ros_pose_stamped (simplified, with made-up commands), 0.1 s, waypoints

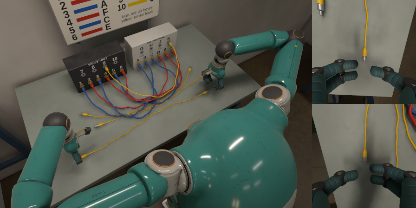R 349 -247 68, 2 -5 -100, 100 0 2, 20, tips 0 -19 129, 12 18 130, -12 18 130. L 356 446 68, 1 3 -100, -100 2 -1, 21, tips 0 20 130, 12 -19 130, -12 -19 131. Base. Camera -43 353 850, 46 -32 -83, -53 -85 3
right_pose: {position: {x: 0.3490, y: -0.2471, z: 0.0680}, orientation: {x: 0.707, y: 0.706, z: -0.011, w: 0.021}}
right_gripper: {position: 0.0201}
right_thumb: {thumb_x: 0.0000, thumb_y: -0.0192, thumb_z: 0.1293}
right_index: {index_x: 0.0115, index_y: 0.0177, index_z: 0.1304}
right_middle: {middle_x: -0.0115, middle_y: 0.0184, middle_z: 0.1303}
left_pose: {position: {x: 0.3560, y: 0.4459, z: 0.0681}, orientation: {x: -0.700, y: 0.714, z: 0.007, w: 0.016}}
left_gripper: {position: 0.0213}
left_thumb: {thumb_x: 0.0000, thumb_y: 0.0197, thumb_z: 0.1295}
left_index: {index_x: 0.0115, index_y: -0.0185, index_z: 0.1304}
left_middle: {middle_x: -0.0115, middle_y: -0.0188, middle_z: 0.1306}
base: {forward: 0.0000, left: 0.0000, turn_left: 0.000}

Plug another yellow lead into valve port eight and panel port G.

right_pose: {position: {x: 0.3494, y: -0.2471, z: 0.0687}, orientation: {x: 0.708, y: 0.706, z: -0.010, w: 0.021}}
right_gripper: {position: 0.0207}
right_thumb: {thumb_x: 0.0000, thumb_y: -0.0193, thumb_z: 0.1293}
right_index: {index_x: 0.0115, index_y: 0.0178, index_z: 0.1303}
right_middle: {middle_x: -0.0115, middle_y: 0.0185, middle_z: 0.1302}
left_pose: {position: {x: 0.3561, y: 0.4459, z: 0.0685}, orientation: {x: -0.700, y: 0.714, z: 0.007, w: 0.016}}
left_gripper: {position: 0.0217}
left_thumb: {thumb_x: 0.0000, thumb_y: 0.0193, thumb_z: 0.1299}
left_index: {index_x: 0.0115, index_y: -0.0191, index_z: 0.1302}
left_middle: {middle_x: -0.0115, middle_y: -0.0195, middle_z: 0.1303}
base: {forward: -0.0002, left: 0.0001, turn_left: 0.000}
